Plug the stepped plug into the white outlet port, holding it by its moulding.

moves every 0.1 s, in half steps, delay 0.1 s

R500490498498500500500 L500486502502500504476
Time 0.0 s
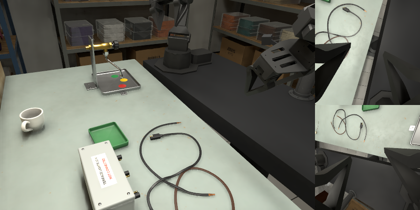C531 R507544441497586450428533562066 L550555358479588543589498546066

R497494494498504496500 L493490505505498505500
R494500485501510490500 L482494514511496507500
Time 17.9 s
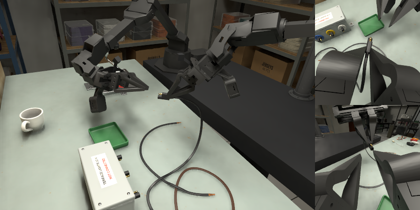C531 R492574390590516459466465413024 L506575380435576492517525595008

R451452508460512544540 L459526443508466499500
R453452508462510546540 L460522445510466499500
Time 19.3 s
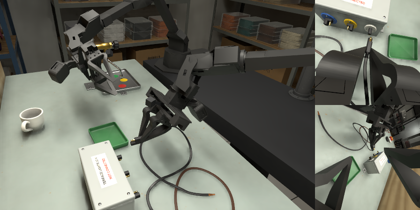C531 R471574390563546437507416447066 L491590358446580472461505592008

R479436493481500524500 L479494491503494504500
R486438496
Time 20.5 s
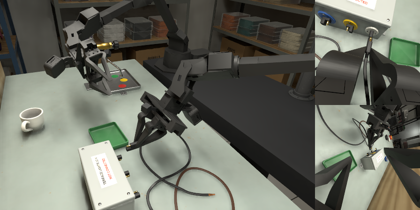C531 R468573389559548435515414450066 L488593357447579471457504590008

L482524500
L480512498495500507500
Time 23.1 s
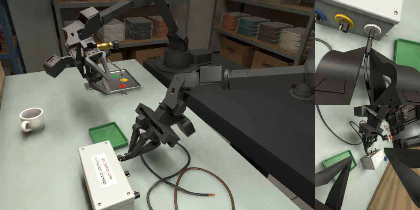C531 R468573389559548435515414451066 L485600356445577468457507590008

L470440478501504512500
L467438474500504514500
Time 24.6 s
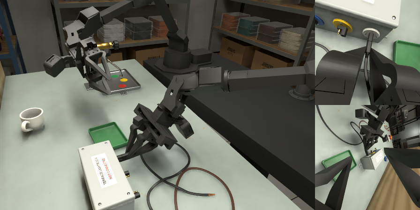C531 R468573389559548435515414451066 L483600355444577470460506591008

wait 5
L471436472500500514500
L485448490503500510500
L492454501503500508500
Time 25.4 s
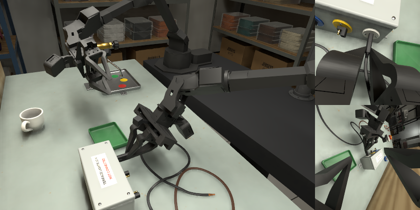C531 R468573389559548435515414451066 L483600355444577471460506591008

L499460510503502506500
L499460512
hold
L495458507
L492454501503500508500
L490454501
hold
hold
L494466503501500506500
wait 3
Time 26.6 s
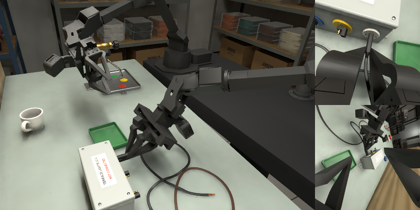C531 R468572389559548435515414451066 L483600355444577470460506591008

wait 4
L494466503501500506520
hold
hold
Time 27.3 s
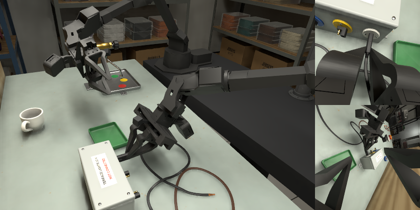C531 R468572389559548435515414451066 L483600355444577470460506591010

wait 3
L497438506503500508500
L505406509505500511500
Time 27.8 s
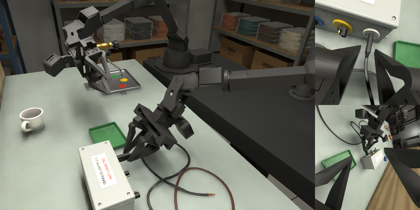C531 R468572389559548435515414451066 L483600355444577470460506591028

L518372514
L530334522
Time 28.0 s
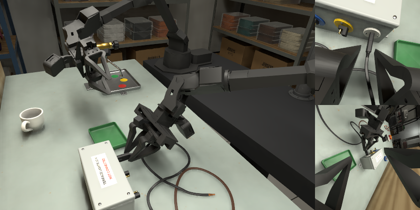C531 R468572389559548435515414451066 L484599355444577470460506591028

L535312524506502513500
L535312524506502513500
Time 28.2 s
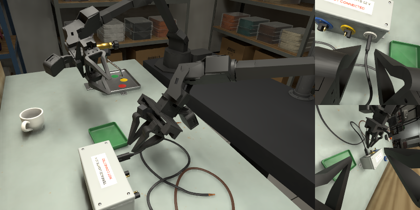C531 R468572389559548435515414451066 L486591356444577470460506591028

L530334520
L522362515
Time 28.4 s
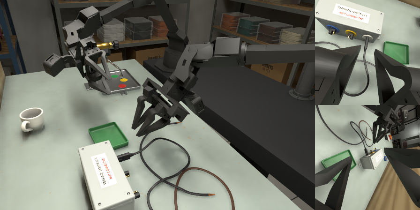C531 R468572389559548435515414451066 L489581358443577471460505592028

L513390510
hold
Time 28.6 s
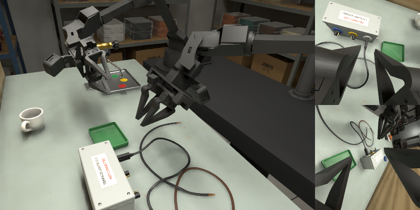C531 R468572389559548435515414451066 L491576359443577471460505592028

L502422504
hold
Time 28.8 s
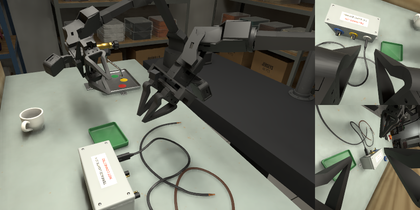C531 R468572389559548435515414451066 L491575359444577471460505591028

hold
hold
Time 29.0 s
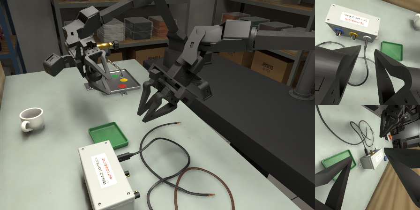C531 R468572389559548435515414451066 L491575359444577471460506591028

hold
hold
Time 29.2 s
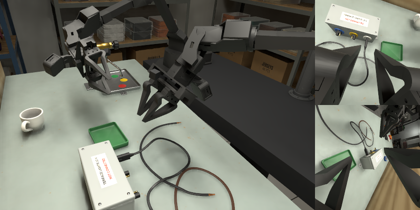C531 R468572389559548435515414451066 L491574359444577471460506591028

hold
hold
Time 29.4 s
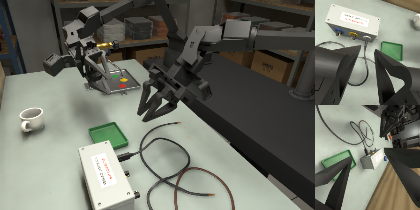C531 R468572389559548435515414451066 L491574359444577471460505591028

L498430504
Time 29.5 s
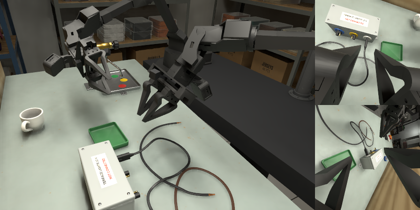C531 R468572389559548435515414451066 L491574359444577471460505591028

done
